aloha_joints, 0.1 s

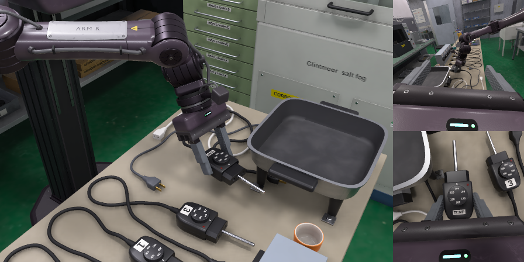R joints 68 31 -75 77 -67 -41 -47, 644 -160 61, 47 -9 -88, -19 -98 0, 54. L joints 11 82 -5 98 -34 66 -133, 493 280 361, 20 -98 -7, -95 -18 -25, 110. Torso joints 773. Camera 953 -701 607, -44 66 -60, 83 55 0
[0.188, 1.428, -0.096, 1.712, -0.588, 1.151, -2.313, 1.00, 1.178, 0.538, -1.309, 1.345, -1.165, -0.718, -0.816, 0.49, 0.773]

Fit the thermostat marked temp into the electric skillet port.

[0.187, 1.428, -0.096, 1.710, -0.588, 1.152, -2.314, 1.00, 1.211, 0.590, -1.252, 1.501, -1.347, -0.724, -0.669, 0.38, 0.773]
